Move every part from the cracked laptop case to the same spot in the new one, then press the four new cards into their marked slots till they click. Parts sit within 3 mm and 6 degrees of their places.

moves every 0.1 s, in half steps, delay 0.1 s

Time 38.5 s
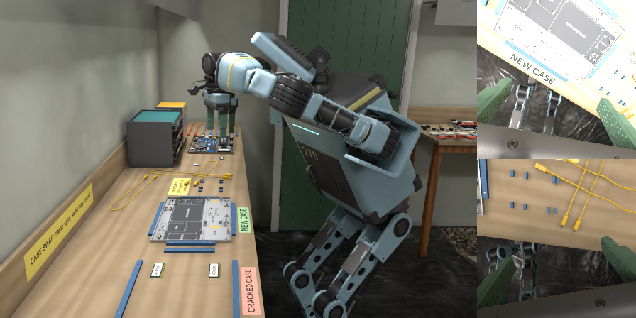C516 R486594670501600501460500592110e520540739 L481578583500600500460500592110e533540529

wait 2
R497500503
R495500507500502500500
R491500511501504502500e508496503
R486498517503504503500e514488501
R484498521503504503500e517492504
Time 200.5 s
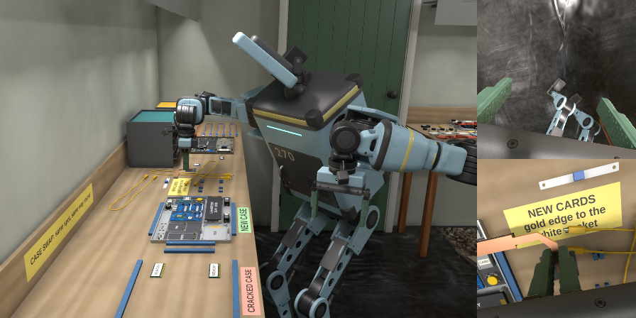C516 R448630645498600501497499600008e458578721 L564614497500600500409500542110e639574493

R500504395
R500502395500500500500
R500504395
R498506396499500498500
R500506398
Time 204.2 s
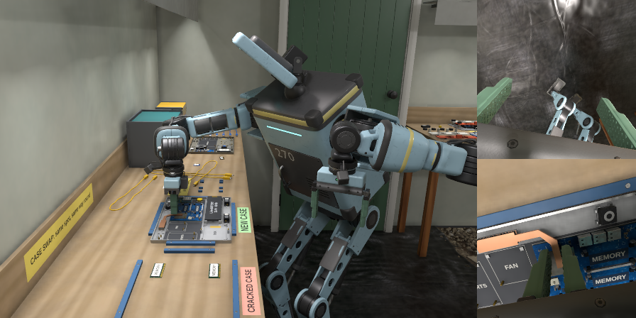C516 R448643575500600501497499600015e438591651 L564614497500600500409500542110e639574493

R482470565e489480567
R479484592499500498540e491482594
R476488602499500498540
R480490603500500500539
R483490604
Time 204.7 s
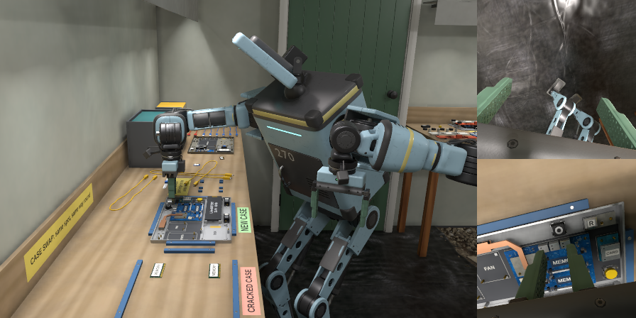C516 R443635593500600500497500600034e437587669 L563614497500600500409500542110e639574493

R488490603
R492492604
R497492605
R500492605
R503494605
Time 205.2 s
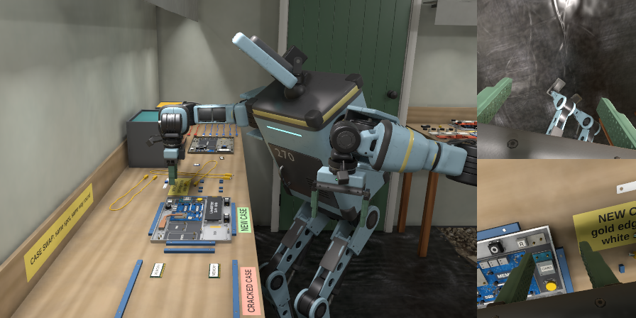C516 R440632622500600500497500600058e443584699 L563614497500600500409500542110e639574493

R505494604
R507494604
R510496604
R511496606
R513496605
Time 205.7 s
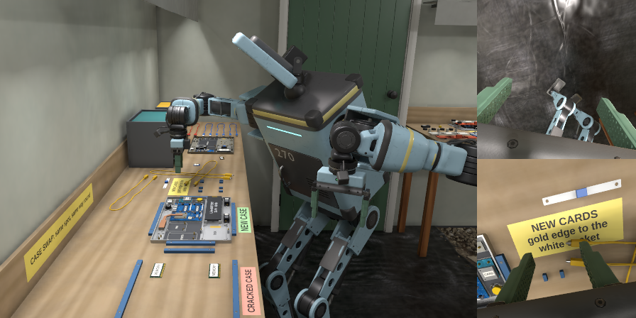C516 R442631651500600500497500600058e462577725 L564614497500600500409500542110e639574493

R514496603e600470567
R516496605e603478556
R516498605
R519500605
R517498604
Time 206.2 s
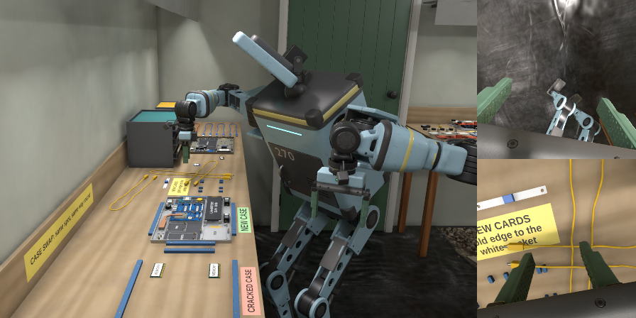C516 R446630680500600500497500600058e490569742 L564614497500600500409500542110e639574493

R517500606
R516500605e593488513
R516500602e582496506
R514502603e574496503
R514502606e562496499
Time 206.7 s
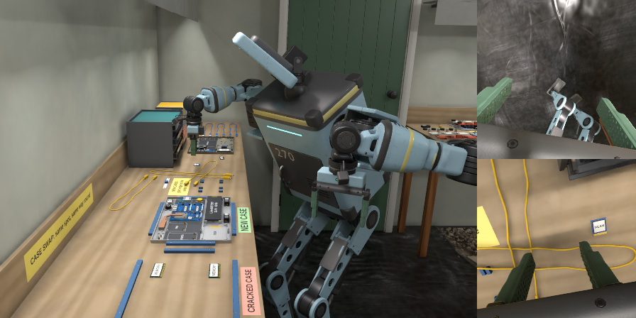C516 R450630708501600500497500600058e516564747 L564614497500600500409500542110e639574493

R513502605e554500499
R510504604
R509504606
R506504605
R505504604e508510501
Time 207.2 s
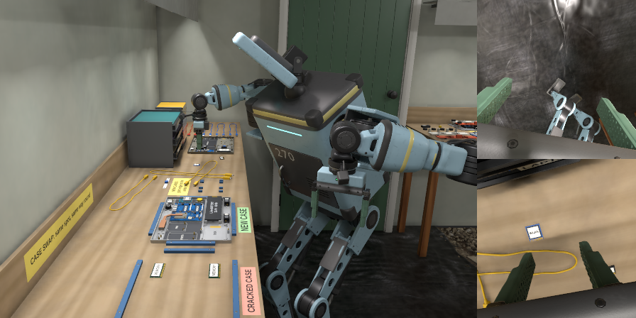C516 R453631737500600499497501600058e529564747 L564614497500600500409500542110e639574493

R500506605501502502500e497516503
R496508603e487512503
R493508606e474510504
R487506605e460514505
R483508601502500499500e447520506
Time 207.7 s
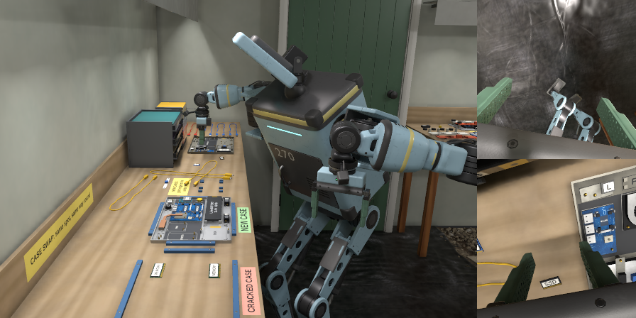C516 R453633766500600499498501600058e527567747 L564614497500600500409500542110e639574493

R479508599
R477508596
R476512583
R481522564
R485526541
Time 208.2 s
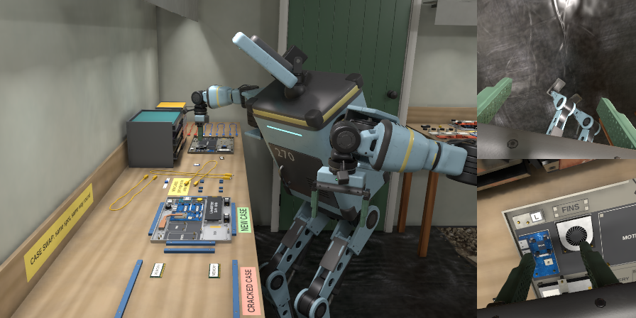C516 R448635792501600499498501600058e509572747 L564614497500600500409500542110e639574493

R491524521
R497518505
hold
hold
hold
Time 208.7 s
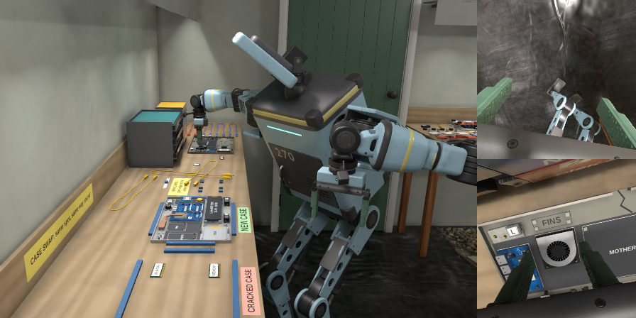C516 R446640798500600499498501600058e502576746 L564614497500600500409500542110e639574493

R498512501
R498524501
R498526501
R500522500
R500518500
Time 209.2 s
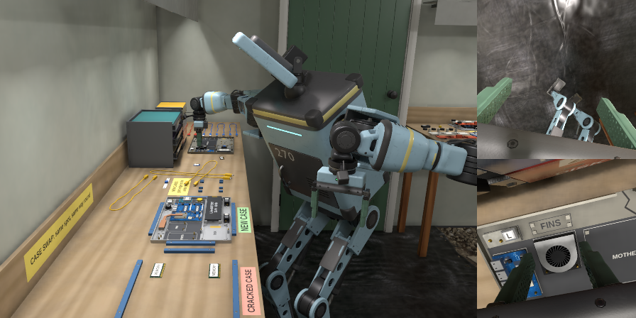C516 R446644799500600500498501600058e501578746 L564614497500600500409500542110e639574493

R500514500
hold
hold
R500500500500500500489
hold
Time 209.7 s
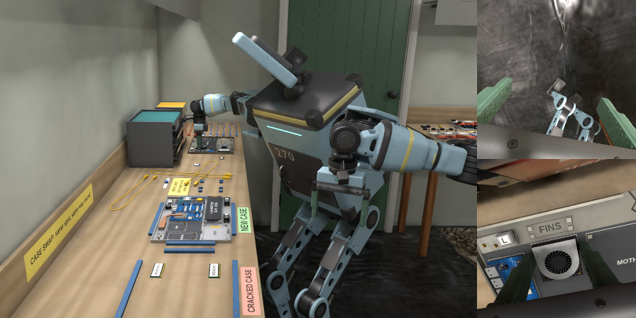C516 R446647798500600499498501600058e501579746 L564614497500600500409500542110e639574493

hold
hold
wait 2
R500488500
R500474500
R500460494
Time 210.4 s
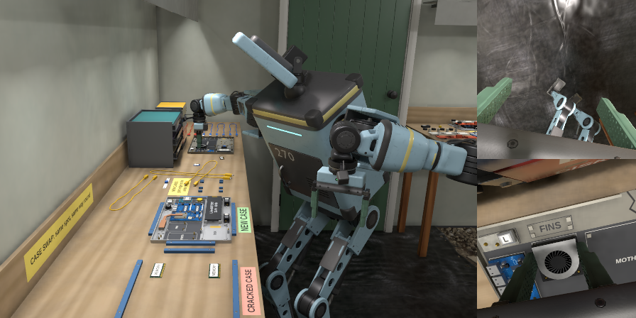C516 R446645798500600500498500600051e501579746 L563614497500600500409500542110e639574493

R501452483
R501462457
R500480429
R502488409
R501490399
